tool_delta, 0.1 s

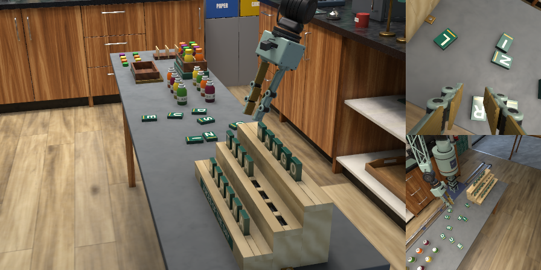R 152 544 1482, -37 92 -10, -51 -11 85, 40. Camera 642, -1 39 92, 100 2 0

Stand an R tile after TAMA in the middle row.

R471518513507514503500
